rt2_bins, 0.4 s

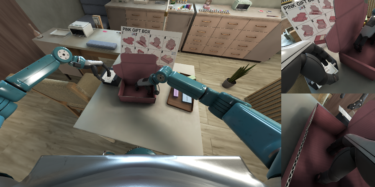R 523 -14 797, 1 0 -100, 44 90 1, 69, tips 15 5 125, 21 90 125, 4 88 125. L 557 217 900, -25 -37 -90, -86 51 2, 36, tips 15 -21 125, 21 -73 126, 4 -72 125. Base. Head 0 56. Camera 148 0 1323, 56 0 -83, 0 -100 0

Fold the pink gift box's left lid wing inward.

0 128 128 128 128 128 128 72 128 128 128 128 127 128 128 128 128 155 110 128 126 132 140 159 128 128 128 128 128 128 128 128 128 128 128 128 128 128
